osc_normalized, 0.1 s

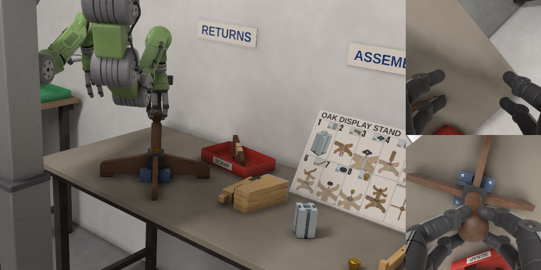R 490 36 229, 0 0 -100, 51 86 0, 5, tips 21 -8 144, 18 13 145, -18 18 146, -18 -17 146. L 501 353 261, 31 11 -95, 68 67 30, 69, tips 19 43 147, 18 -42 147, -18 -43 147, -18 43 147. Base. Camera -798 -1185 758, 74 59 -32, 63 -77 5

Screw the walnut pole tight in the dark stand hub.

[0.000, 0.000, 0.000, -0.001, 0.000, -0.173, 1.00, 0.000, 0.000, 0.000, 0.000, 0.000, 0.000, 0.000, 0.000, 0.000, 0.000, 0.000, 0.000, 0.000, 0.000, 0.000, 0.000, 0.000, 0.000, -0.11, 0.000, 0.000, 0.000, 0.000, 0.000, 0.000, 0.000, 0.000, 0.000, 0.000, 0.000, 0.000, 0.000, 0.000, 0.000]
